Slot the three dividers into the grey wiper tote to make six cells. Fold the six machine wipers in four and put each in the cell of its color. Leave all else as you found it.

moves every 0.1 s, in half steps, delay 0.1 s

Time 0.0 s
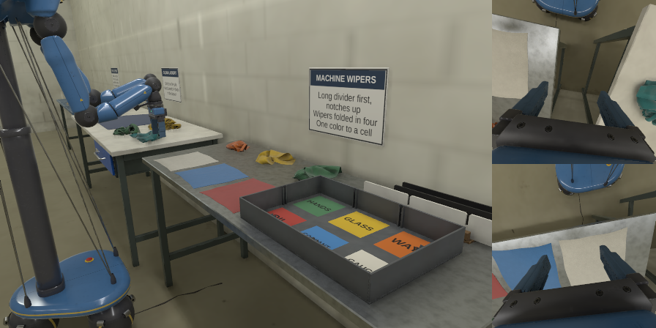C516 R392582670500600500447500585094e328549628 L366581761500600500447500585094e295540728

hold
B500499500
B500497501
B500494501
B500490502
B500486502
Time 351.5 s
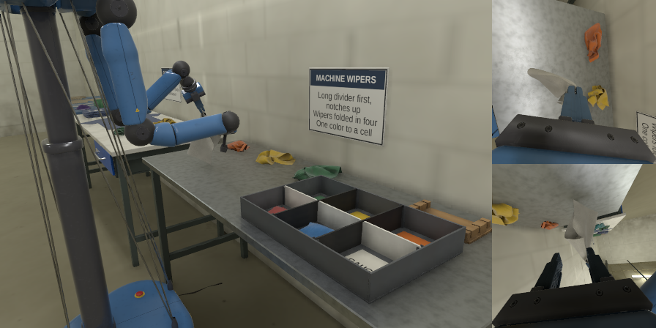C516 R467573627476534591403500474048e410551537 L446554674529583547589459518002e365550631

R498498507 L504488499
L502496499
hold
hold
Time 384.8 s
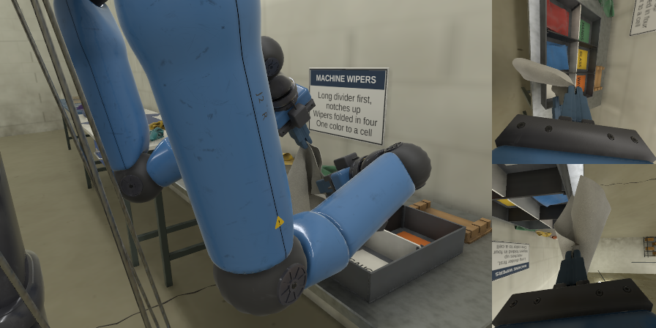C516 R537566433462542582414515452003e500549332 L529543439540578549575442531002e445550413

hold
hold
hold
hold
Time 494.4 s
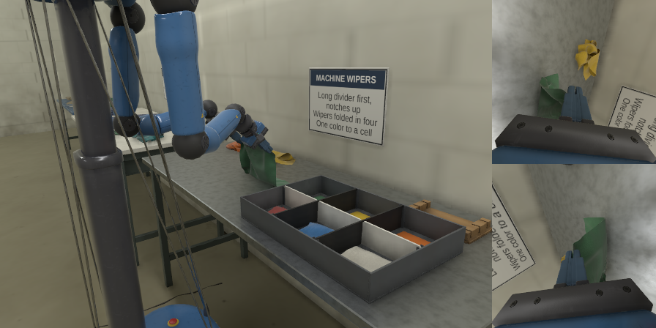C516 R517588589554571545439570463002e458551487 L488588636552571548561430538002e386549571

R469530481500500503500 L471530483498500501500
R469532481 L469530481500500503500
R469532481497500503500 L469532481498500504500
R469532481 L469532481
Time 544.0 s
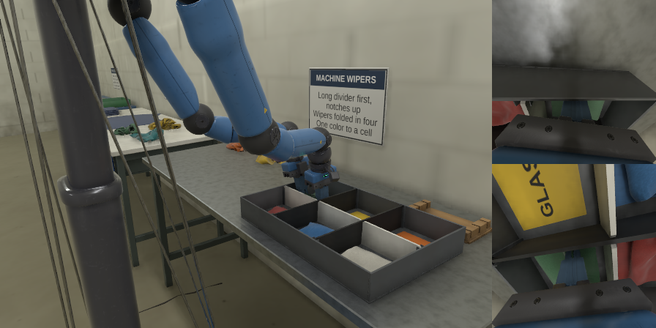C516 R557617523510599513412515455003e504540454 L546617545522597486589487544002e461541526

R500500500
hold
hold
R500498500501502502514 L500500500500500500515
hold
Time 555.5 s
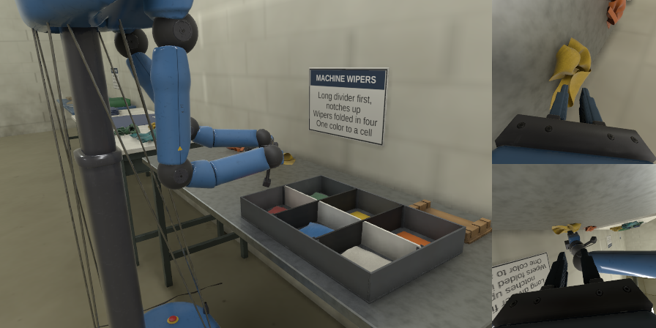C516 R517592580501531595400500501028e447570485 L526609666522550584506414550024e439561594

hold
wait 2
L498500501
R500500503
R498500504 L498500501
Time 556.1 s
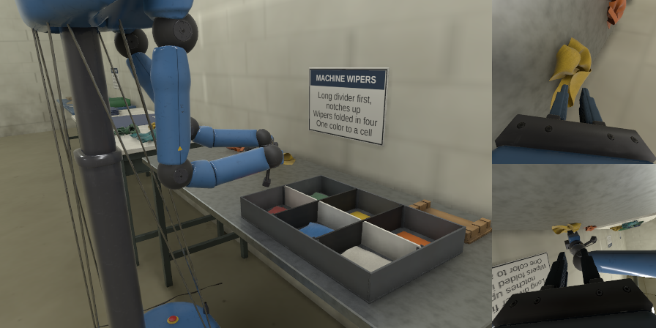C516 R517592580501531595400500501028e447570485 L526609666522550584506414550024e439561594

hold
hold
hold
L505502503500500497500
L512504506
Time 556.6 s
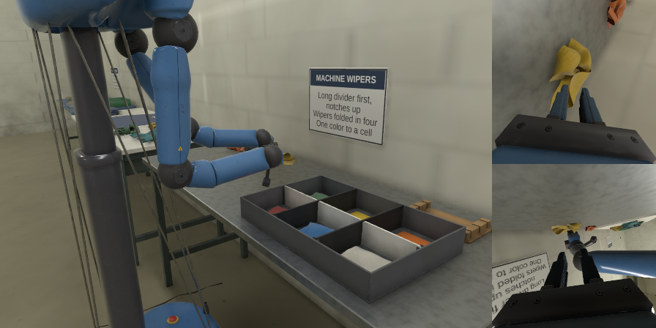C516 R516592581501531595400500501028e447570485 L526609666522550584506414550024e439561594

L518504506501502494500
L521508506499502493500
L523508510499502493500
L523506510499502493500
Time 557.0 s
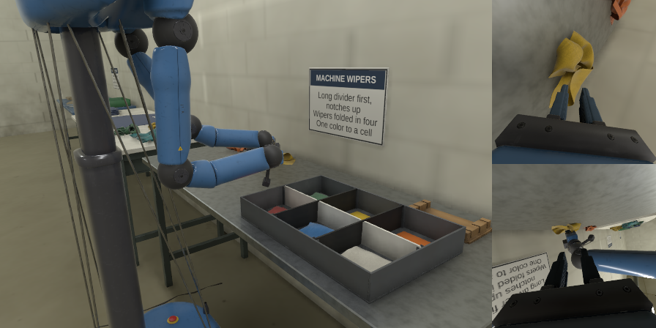C516 R516592581501531595400500501028e447570485 L530610668525549583503414550024e443558596

L523508510499502493500
L525508508501502492500
L523508510501502492500
L522508511499502493500
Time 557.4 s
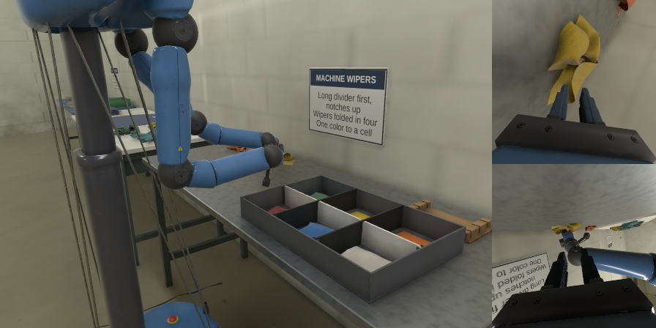C516 R516592581501531595400500501028e447570485 L535612670529547583498413550024e448555598

L517508515
L511508517500500497500
L506508521
L503504523
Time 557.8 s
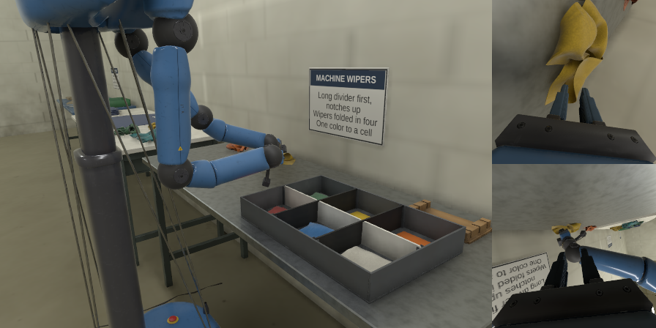C516 R516592581501531595400500501028e447570485 L539614673531546583495413550024e454550601

L502500524
L502498524498502501500
L500492523502504506500
L497488518503506510500
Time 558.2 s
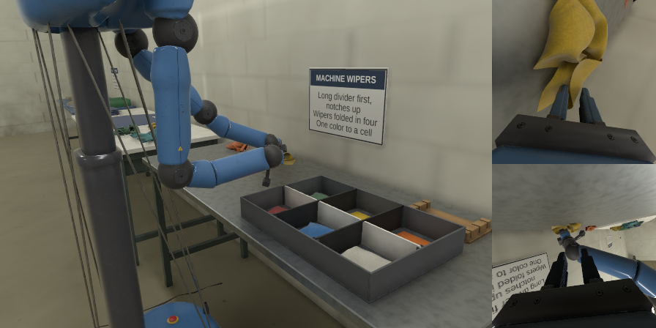C516 R516592581501531595400500501028e447570485 L539614679531547583497413550024e457547605

L497486515503506510500
L496490511503504507500
hold
L498498501
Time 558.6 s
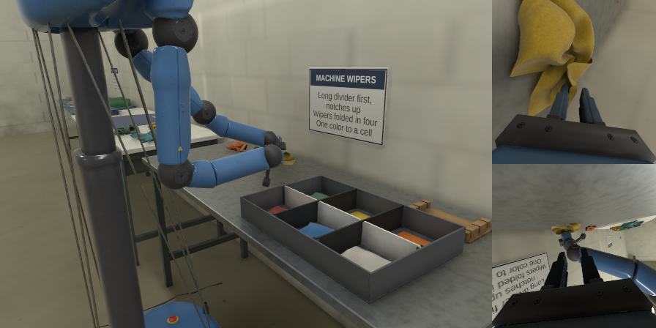C516 R516592581501531595400500501028e447570485 L539612682531547583504412548024e455548605

L500498500
hold
hold
hold
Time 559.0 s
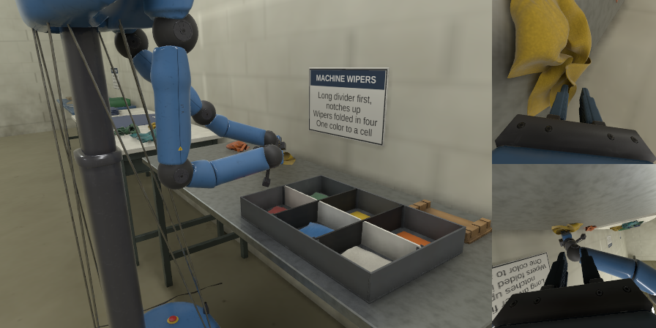C516 R516592581501531595400500501028e447570485 L539612682531547583504412548024e455548605

hold
L496500501
L491500502499500498500
L487500503499498496500
L483500504498496494500
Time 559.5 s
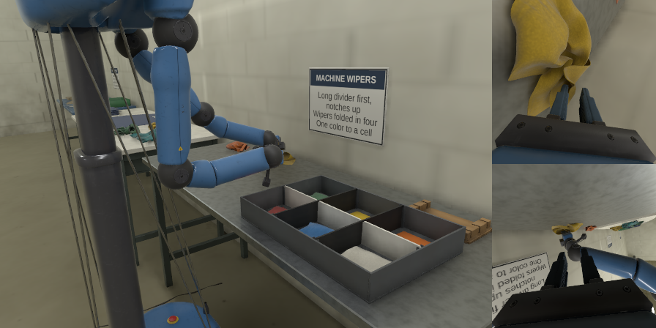C516 R516592581501531595400500501028e447570485 L537612682531547583503412548024e452550605

L480502504498496494500
L481502502498498494500
L483502504498498494500
L483500504499496496500
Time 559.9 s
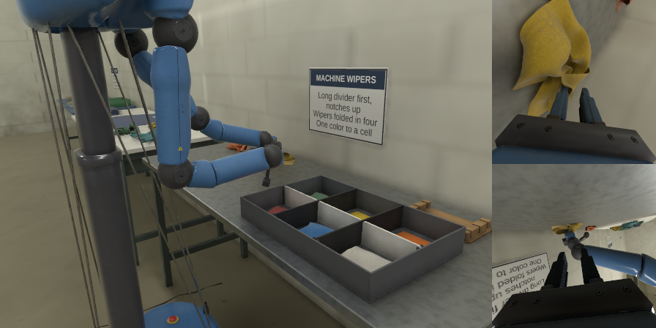C516 R516592581501531595400500501028e447570485 L533613683532547583498413550024e447554604

L487500503499496496500
L488500502
hold
hold
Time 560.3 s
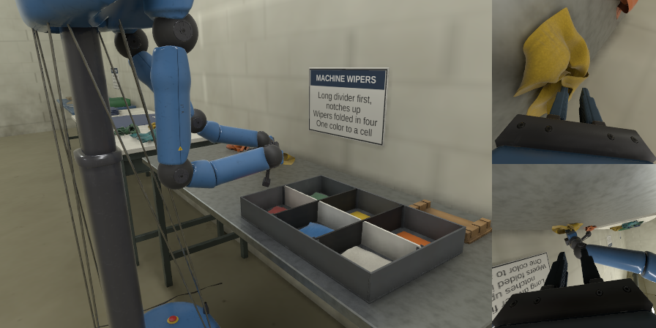C516 R516592581501531595400500501028e447570485 L531613683531547583495414550024e445555603

hold
hold
L500500500500500500476
hold
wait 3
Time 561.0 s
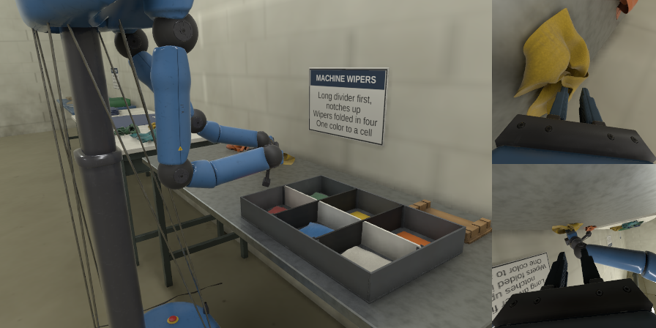C516 R516592581501531595400500501028e447570485 L531613683531547583495414550020e445555603

hold
hold
hold
R500496500 L500496500
R500484500e500484500 L500482500e500484500
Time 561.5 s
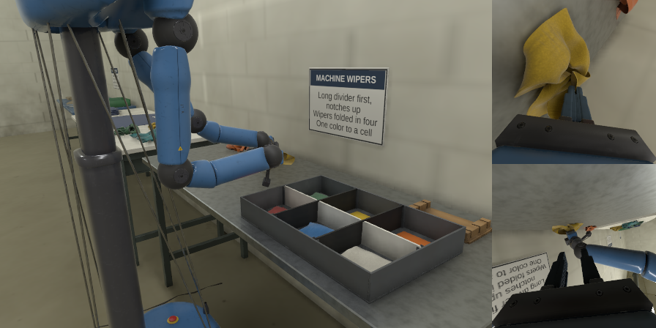C516 R516592581501531595400500501028e447570485 L531612683531547583495414550002e445555603

R500466500e500466500 L500466500e500466500
R499454498e500458500 L500454500e497460500
R499450498e500460500 L499450498e495464497
R499454498e500460500 L499454498e496464498
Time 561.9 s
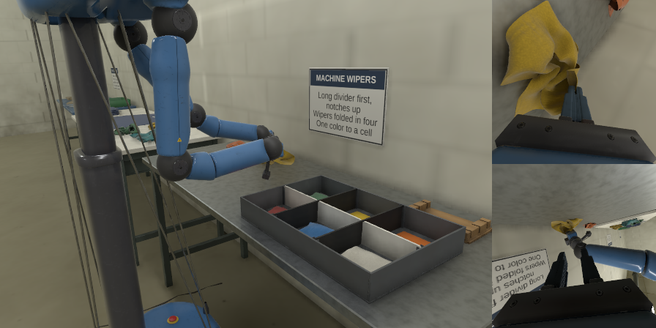C516 R516583581501531595400500501028e447562485 L531603683531547583495414550002e445548603

R500460500e500460500 L500460500e500460500
R500460500e500460500 L500462500e500460500
R500462500e500460500 L500462500e500460500
R500472500e500460500 L498472501e504458502
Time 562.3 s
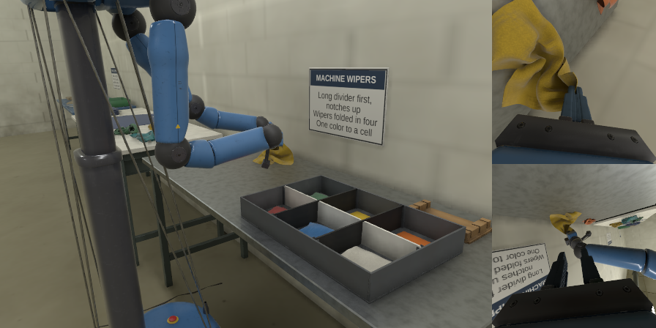C516 R516574581501531595400500501028e447553485 L531594683531547583495414550002e445539603

Re500474500 L498486501e505470503
hold
hold
hold
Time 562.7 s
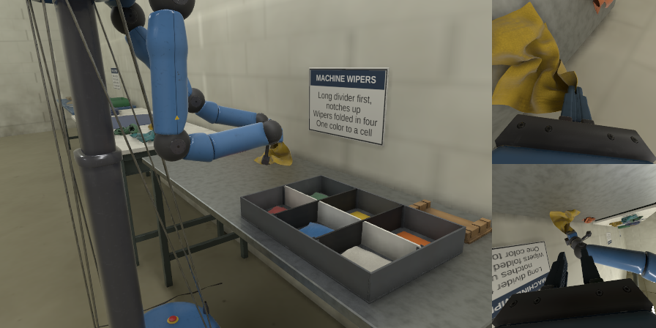C516 R516572581501531595400500501028e447550485 L531593683531547583495414550002e445535603

hold
hold
hold
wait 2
L498492494501504502500
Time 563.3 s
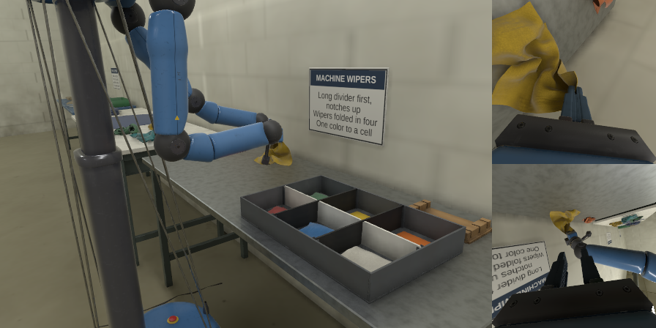C516 R516572581501531595400500501028e447550485 L531593683531547583495414550002e445535603

L494484489504508502500
L490474485507510505500
L486464480509514508500
L484454474512520511500
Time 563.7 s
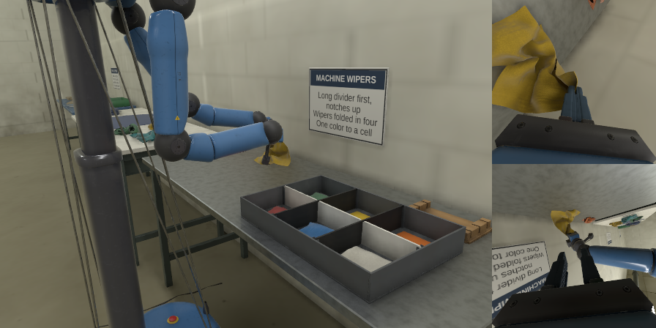C516 R517572581501531595400500501028e447550485 L529588681535545582501412548002e440539601

L480448470513524513500
L480444470514524511500
L482446468514524511500
R499502498 L481448467513524513500
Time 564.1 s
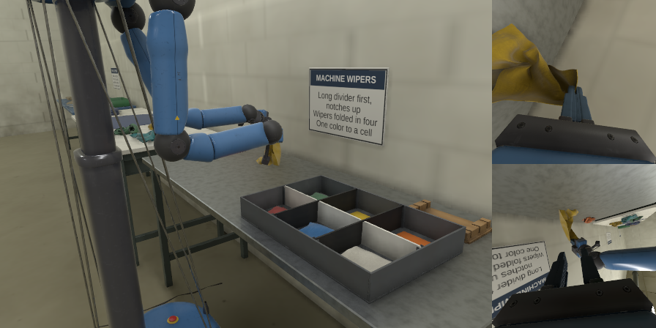C516 R516572581501531595400500501028e447550485 L525576673547540579519408536002e425546594

L479448465513524513500
R499506498 L481450464516524513500
R497508497500498500500 L480454462516524513500
R496510495 L480456460516524513500
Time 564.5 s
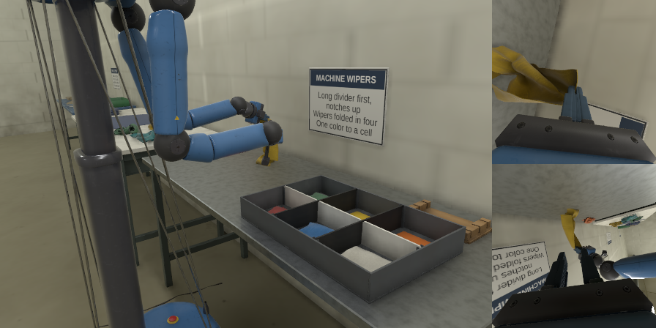C516 R516573580500531595400500500028e447550485 L520565665557537573533408521002e414549589

R498512494499498498500 L480456457514524514500
R498514494499498498500 L479456455514526514500
R498514494498498501500 L479458455513526513500
R495514494498498501500 L479460455513524513500
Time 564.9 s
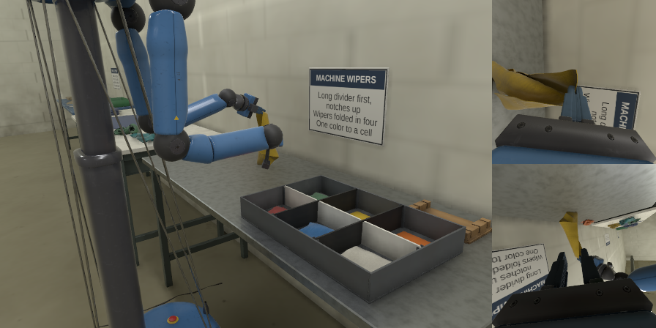C516 R516577579499532595400500499028e446550485 L515555655566537565545411504002e405550584

R496514495499498498500 L478458454516524513500
R496516495499496498500 L478458454516526513500
R497516493 L478460454514526514500
R497516493498498501500 L478460454513524513500
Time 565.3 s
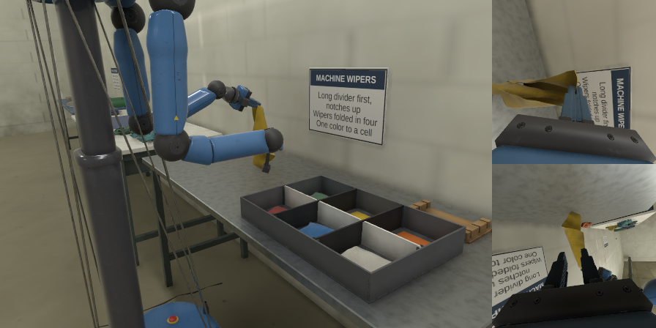C516 R515580578497533595400501497028e446550485 L510546645574537556553416485002e398551581

R498514494 L479460452513524513500
R498514494499498498500 L479460452514526514500
R496516495 L479460455514526514500
R496514495498498501500 L481466461512522511500
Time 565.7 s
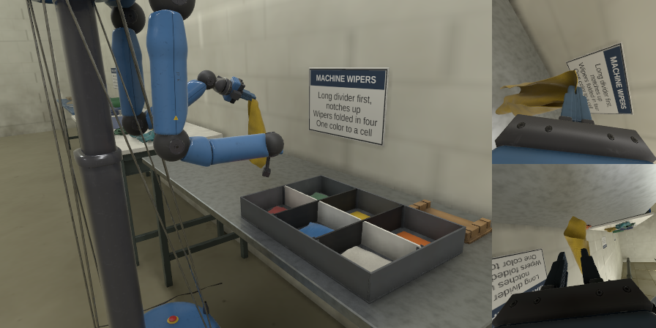C516 R514584577496533594400501495028e446550485 L505537634580540545557425466002e393550579

R496510495498498501500 L485472469509518508500
R499506496 L488478476508512507500
R499506498500498500500 L492486484507508505500
L495492491503506503500
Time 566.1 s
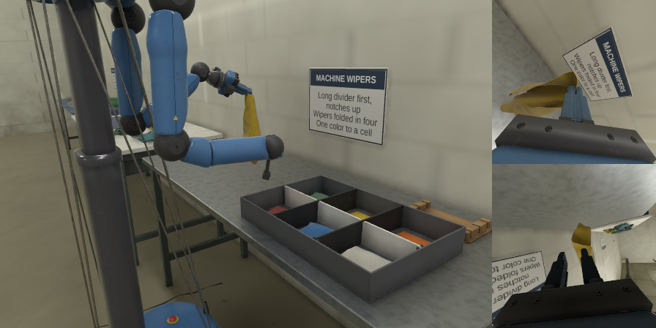C516 R513585576494534594400500494028e447550485 L502532629582542539556430456002e392550579

hold
hold
hold
hold
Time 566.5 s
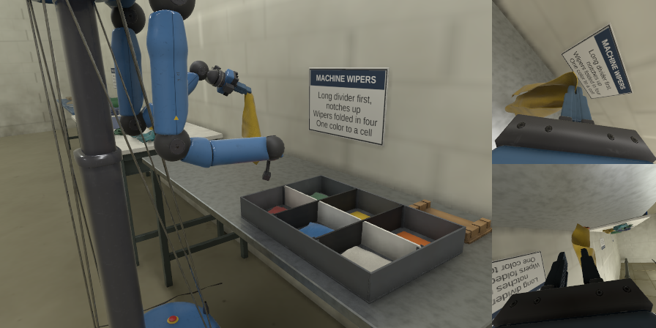C516 R513586576494534594400500494028e447550485 L502532628582542538556430455002e392550579

L500500500
hold
hold
hold
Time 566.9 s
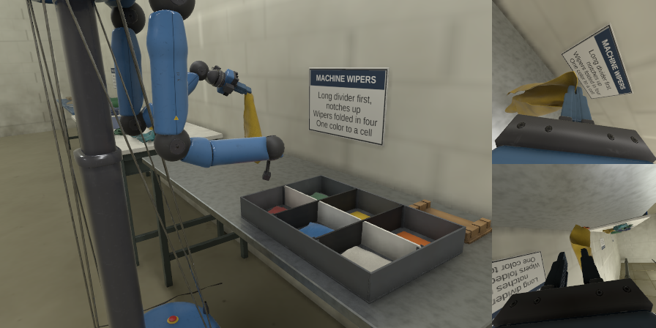C516 R513586576494534594400500494028e447550485 L502532628582542538556430455002e392550579

hold
hold
hold
hold
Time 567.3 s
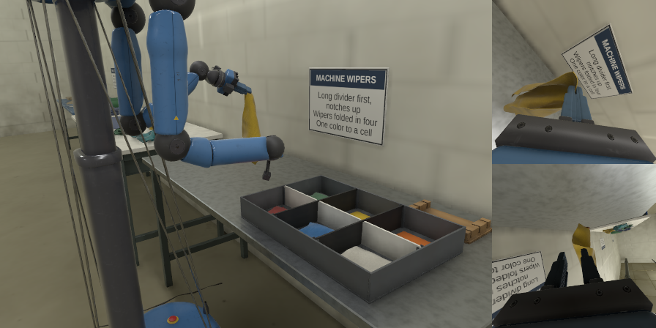C516 R513586576494534594400500494028e447550485 L502532628582542538556430455002e392550579

hold
hold
hold
hold
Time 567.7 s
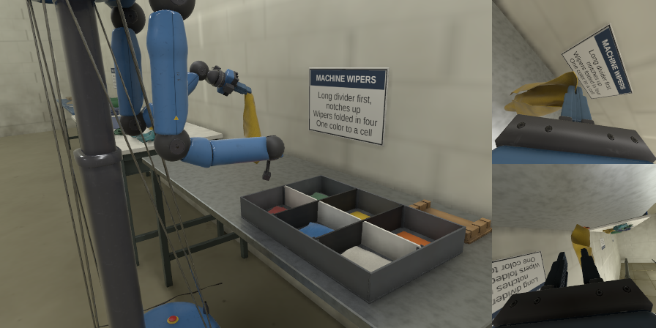C516 R513586576494534594400500494028e447550485 L502532628582542538556430455002e392550579

hold
hold
hold
hold
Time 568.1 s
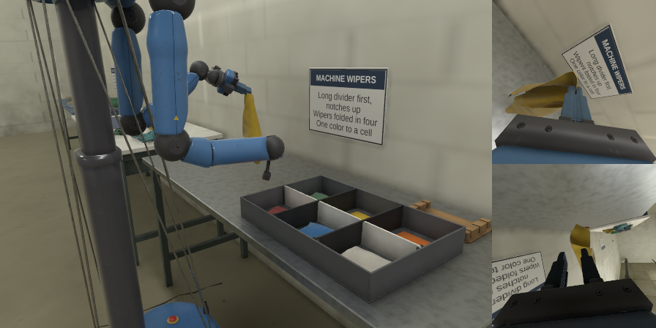C516 R513586576494534594400500494028e447550485 L502532628582542538556430455002e392550579

hold
hold
hold
hold
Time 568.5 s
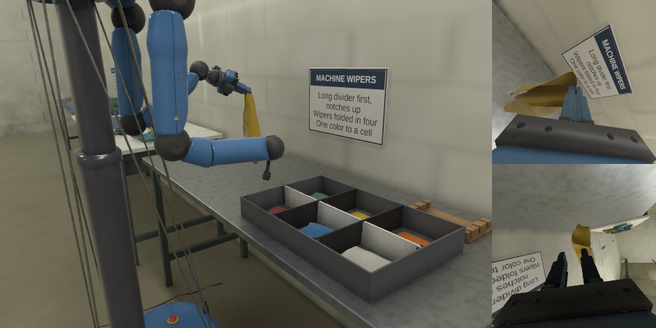C516 R513586576494534594400500494028e447550485 L502532628582542538556430455002e392550579

hold
hold
hold
hold
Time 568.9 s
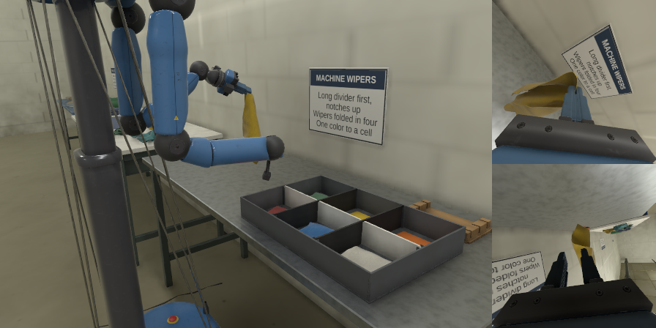C516 R513586576494534594400500494028e447550485 L502532628582542538556430455002e392550579

hold
hold
hold
hold
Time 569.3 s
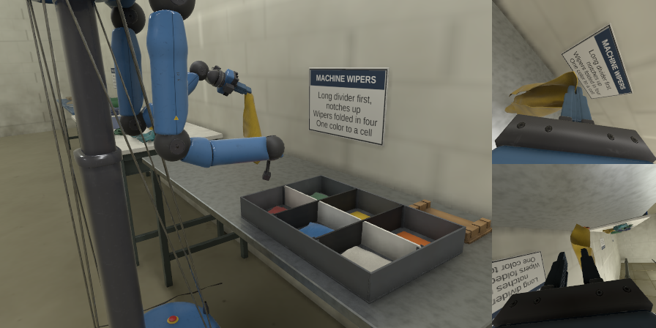C516 R513586576494534594400500494028e447550485 L502532628582542538556430455002e392550579

hold
hold
hold
hold
hold
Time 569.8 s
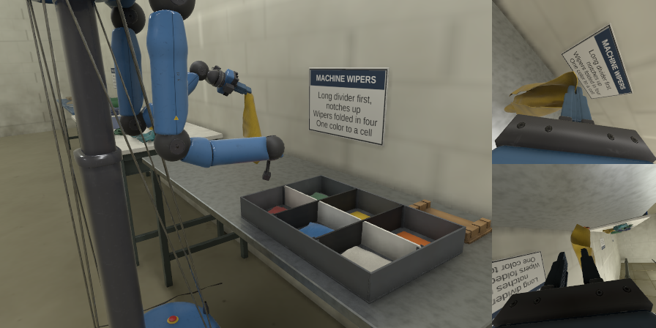C516 R513586576494534594400500494028e447550485 L502532628582542538556430455002e392550579

hold
hold
hold
R498498501500502500500 L498500501504500502500
R495498504 L500500503509498505500
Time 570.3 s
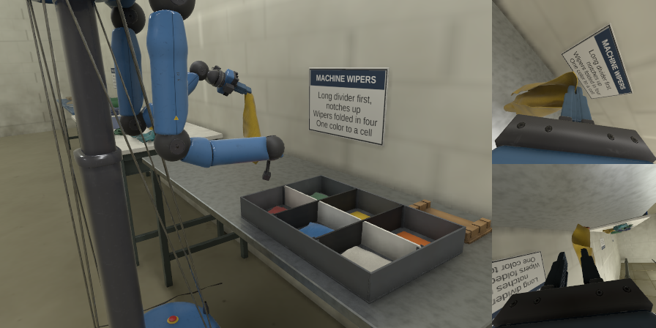C516 R513586576494534594400500494028e447550485 L502532628582542538556430455002e392550579

R492498506497504500500 L500500503515498509500
R492498509497506500500 L498500504519498510500
R489498512498506501500 L498498507523496512500
R489498514498508501500 L498498507527496517500
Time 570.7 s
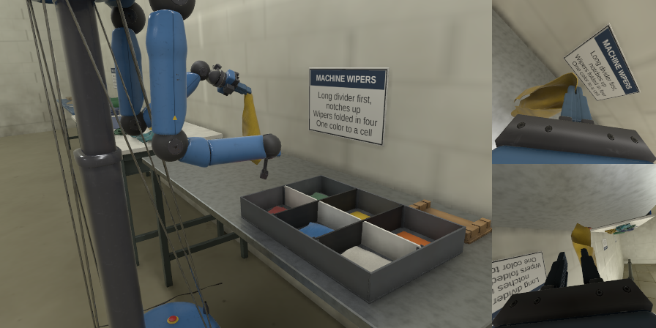C516 R512585578498535594400500498028e445550484 L502532629579542545562441448002e393550580

R489498514497508500500 L498498507528496519500
R487496516497508500500 L499498508529496517500
R487496516498508501500 L499498508528496516500
R487498513498508501500 L496498508528496516500
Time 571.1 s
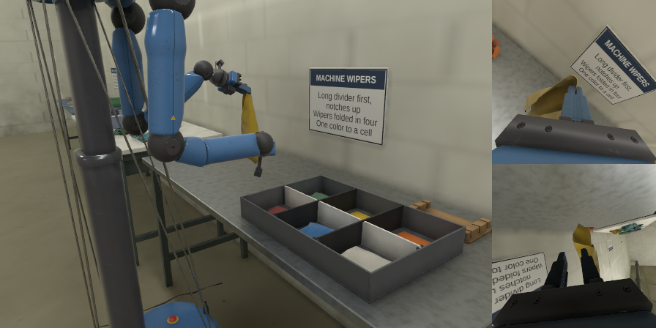C516 R509585581503537593400500504028e443549481 L502532631571541557570462440002e395551581

R489496514497508500500 L496498508529496517500
R487496516497508500500 L498498507528496519500
R486498514497508500500 L498498507528494519500
R487498513500508500500 L499498508528494516500
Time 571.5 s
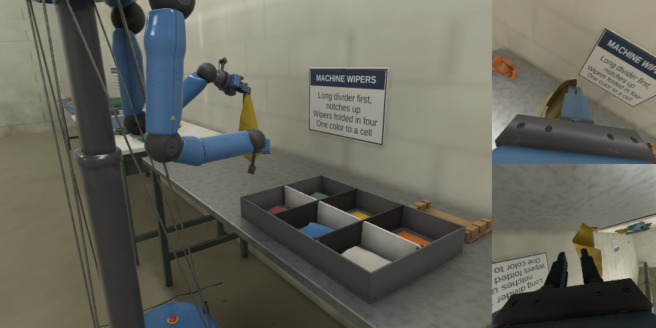C516 R506584585509539592400500510028e442549478 L501532633564537567576485436002e396551581

R489496514500508500500 L499498508528496516500
R487496516497508500500 L498496507527496517500
R487496513497506500500 L498496504525496515500
R490498510498504501500 L498498504520498512500
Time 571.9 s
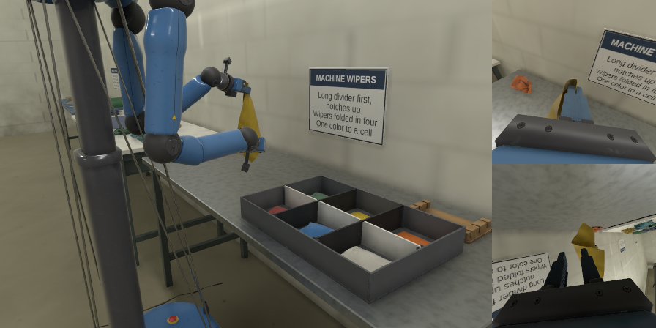C516 R504583588515540590401500516028e443549475 L501531635557529577578508438002e397551582

R493498508498504501500 L498498504515498509500
R497498505 L500498503511498507500
R497498503500502500500
L500500500501500502500
